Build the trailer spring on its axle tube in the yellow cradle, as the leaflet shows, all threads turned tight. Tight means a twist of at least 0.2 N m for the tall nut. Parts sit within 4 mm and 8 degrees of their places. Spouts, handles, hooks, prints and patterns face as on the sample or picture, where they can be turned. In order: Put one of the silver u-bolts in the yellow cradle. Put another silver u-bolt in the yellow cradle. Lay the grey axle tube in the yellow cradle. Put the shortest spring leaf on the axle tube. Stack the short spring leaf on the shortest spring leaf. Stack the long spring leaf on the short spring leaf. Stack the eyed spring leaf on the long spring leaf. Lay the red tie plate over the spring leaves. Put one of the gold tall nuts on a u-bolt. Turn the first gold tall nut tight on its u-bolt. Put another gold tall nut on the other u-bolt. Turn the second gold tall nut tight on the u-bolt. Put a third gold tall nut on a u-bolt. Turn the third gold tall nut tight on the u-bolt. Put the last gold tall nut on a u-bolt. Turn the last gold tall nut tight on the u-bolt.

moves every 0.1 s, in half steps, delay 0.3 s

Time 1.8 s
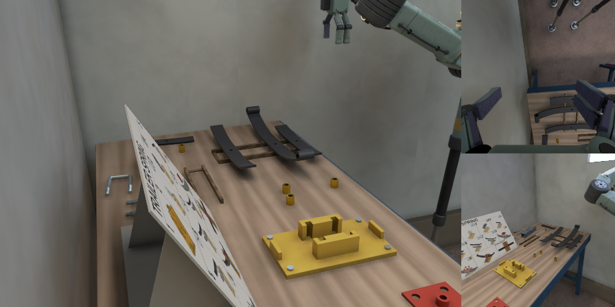C523 R585559621501600500518500402120e592524535

hold
B503499501
B511498502
B523495504
B535493505
B545491507
B552489508
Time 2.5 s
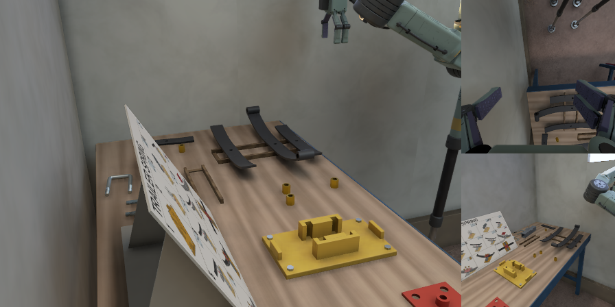C523 R582559621500600500519500402120e591524535

B558488510
B563487510
B565487511
B564487511
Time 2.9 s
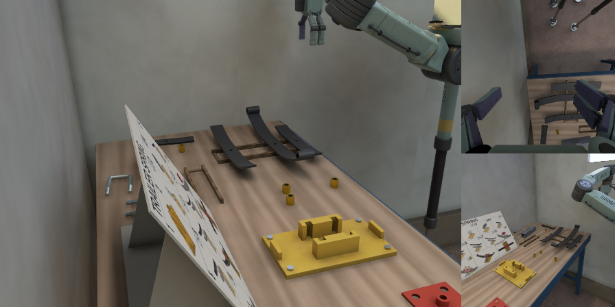C523 R560559618500600500521500402120e573524532

B561488510
B558488509
B550489508
B544491507
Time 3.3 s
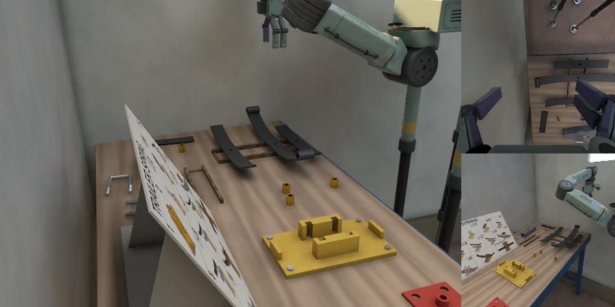C523 R533559613501600500524500403120e546524528

B534493506
B523495504
B511498502
hold
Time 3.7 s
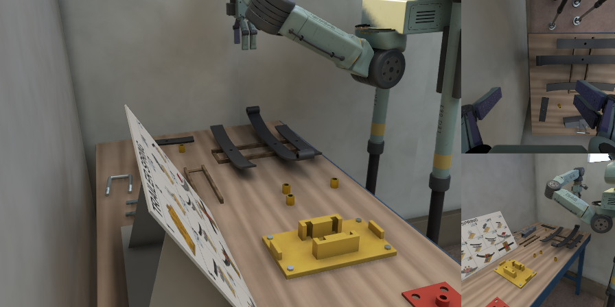C523 R507559609501600500526500404120e523524524

hold
hold
hold
hold
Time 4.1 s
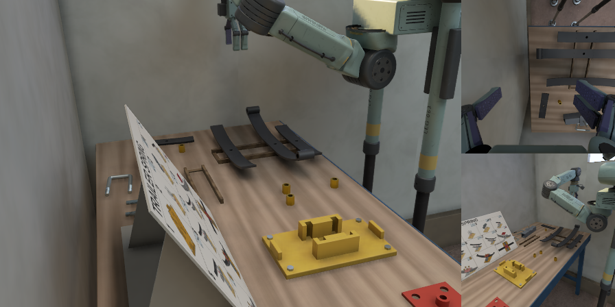C523 R502559607501600500527500404120e517524522

hold
R499500497
R496500490500494500500
R490498476500486500500
R480498455500472500500
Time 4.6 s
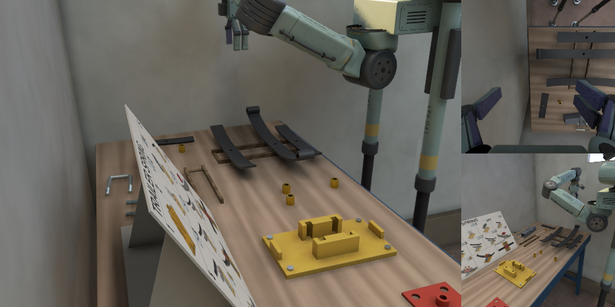C523 R502559607501600500527500404120e517524522

R471500436500458500500
R463504417500448500500
R459508407500442500500
R457514402500438500500
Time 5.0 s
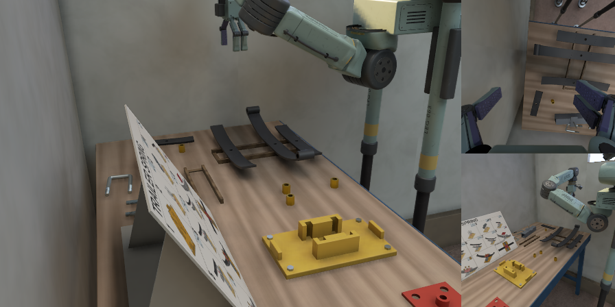C523 R499559600500600500541500409120e519524517

R457518402500438500464
R457520406500440500500
R456522403498438499500
R457524406500440500500
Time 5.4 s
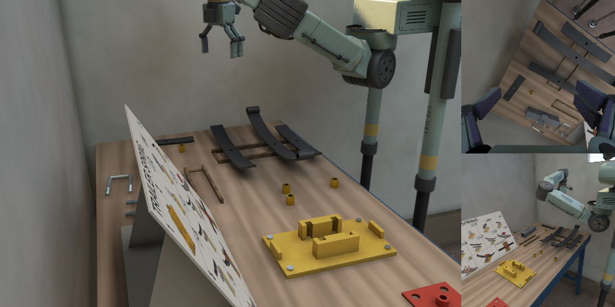C523 R490561580500600501576500435120e527524503

R457528406499440502500
R458530404499440502500
R459532407500440500500e522518468
R460532409500440500500e512532470
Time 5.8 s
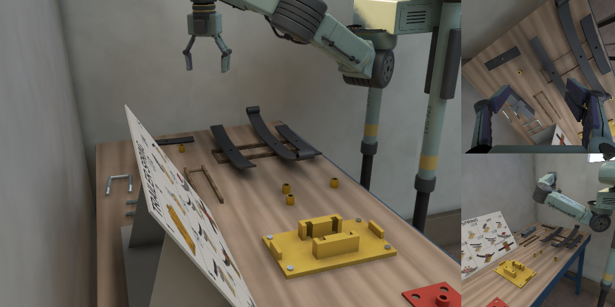C523 R481566559501600501597500477092e536525492

R458536409498438499500e513528475
R460538409498440499500
R459538411499440502500
R460540409499440502500
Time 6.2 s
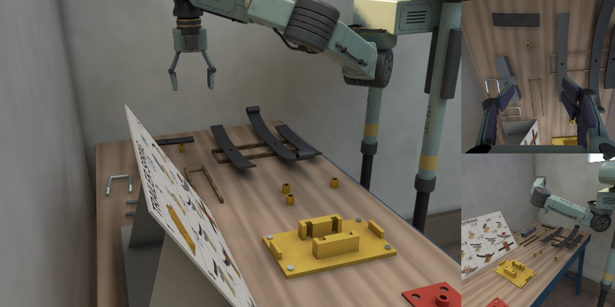C523 R472574539500600501597499523084e541530484

R460542409499440502500
R461544412497440501500
R461546412499438502500
R460550414499438502500
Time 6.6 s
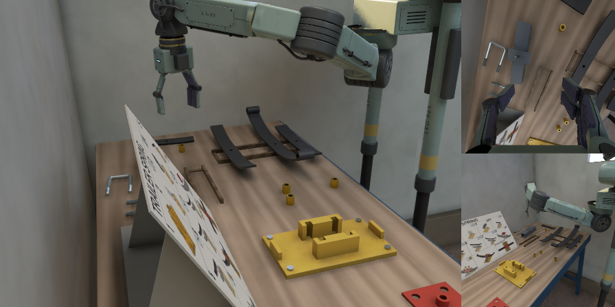C523 R463582519501600501577499563084e543533480

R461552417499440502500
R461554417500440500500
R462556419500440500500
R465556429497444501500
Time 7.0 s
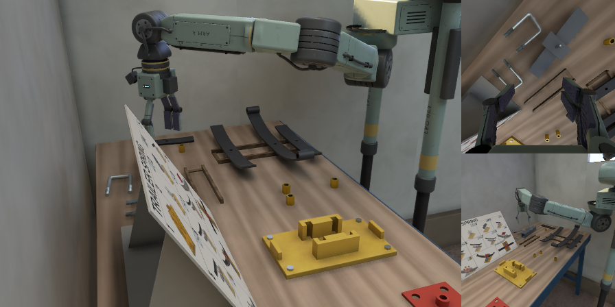C523 R454593500500600501540499591084e543538479

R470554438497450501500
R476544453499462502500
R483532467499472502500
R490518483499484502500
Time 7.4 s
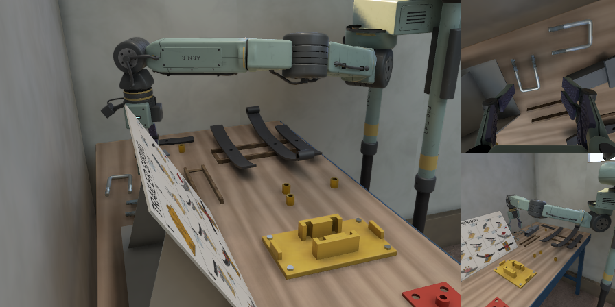C523 R447605483501600500498500600084e538545480

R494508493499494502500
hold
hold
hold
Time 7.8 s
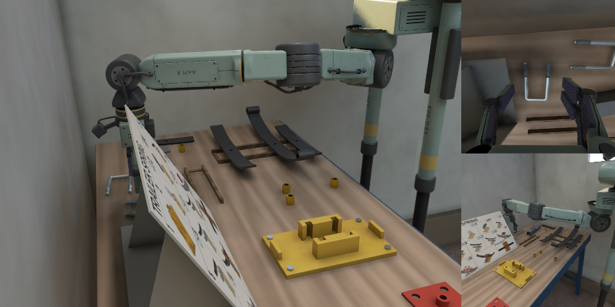C523 R444611477500600501479499598084e534550482

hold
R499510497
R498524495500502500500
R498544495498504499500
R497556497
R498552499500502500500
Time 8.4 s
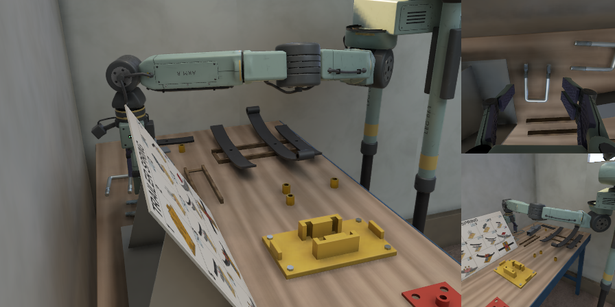C523 R444612477500600500479500598084e534550482

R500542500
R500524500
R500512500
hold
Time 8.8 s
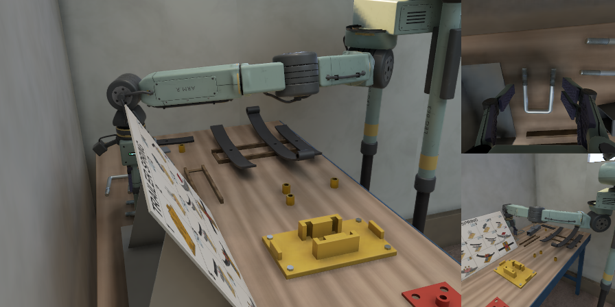C523 R443622476500600500481500598084e533555481

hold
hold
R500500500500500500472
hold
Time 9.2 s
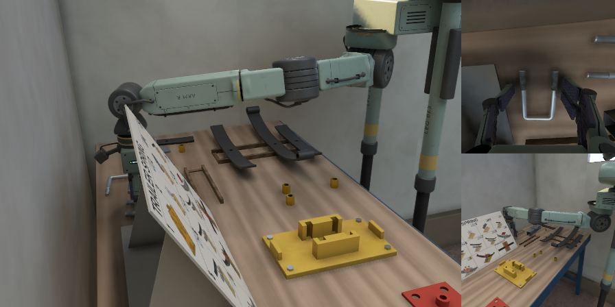C523 R443626476500600500481500598084e533557481

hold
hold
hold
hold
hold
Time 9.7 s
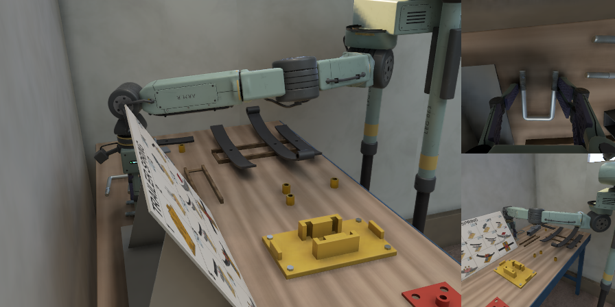C523 R443626476500600500481500598071e533557481

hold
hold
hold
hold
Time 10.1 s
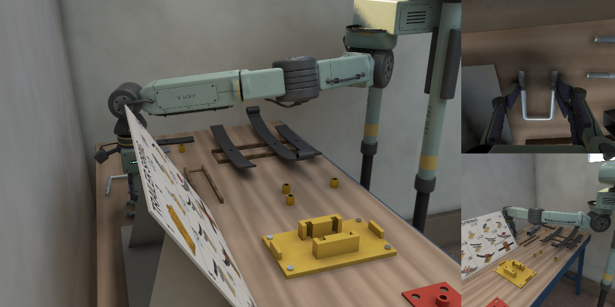C523 R443626476500600500481500598066e533557481

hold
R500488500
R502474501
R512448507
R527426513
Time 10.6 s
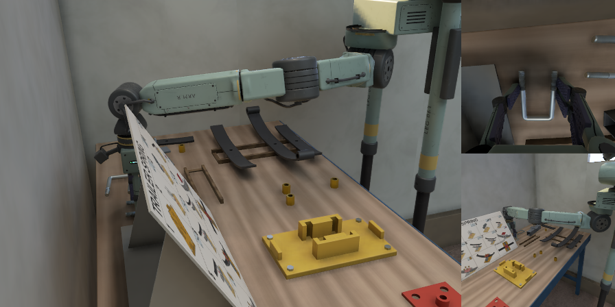C523 R443626476500600500481500598066e533557481

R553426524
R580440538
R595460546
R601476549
